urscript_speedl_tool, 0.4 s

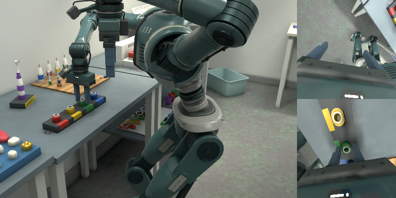R -268 530 1190, 0 100 0, -90 0 44, 37. L -92 243 767, 0 100 0, -8 0 100, 110. Base. Camera 1381, 1 40 92, 100 -1 0

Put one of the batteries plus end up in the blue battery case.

speedl(in_tool([-0.058, 0.099, -0.093, 0.00, 0.00, 0.00]), a=5) # right
rq_move(170) # right
speedl(in_tool([0.000, 0.000, 0.000, 0.00, 0.00, 0.00]), a=5) # left
rq_move(0) # left
set_base([0.000, 0.000, 0.000])
